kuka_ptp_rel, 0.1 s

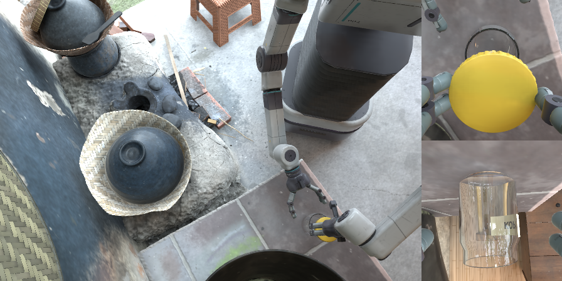R joints 29 8 -25 66 -94 18 5, 685 -28 381, 67 57 -47, -65 76 0, 113, tips 0 -66 145, 12 65 147, -12 64 147. L joints 102 1 -108 32 -83 68 140, 762 21 489, 0 0 -100, -31 95 0, 76, tips 0 49 145, 12 -44 147, -12 -45 147. Torso joints 41. Camera 883 -290 1557, -30 -15 -94, -25 97 -7

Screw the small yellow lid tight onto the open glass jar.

R: PTP_REL {A1 1.79, A2 -2.50, A3 0.86, A4 -3.94, A5 2.23, A6 0.06, A7 -4.30}
R: GRIP(112.1)
L: GRIP(60.7)
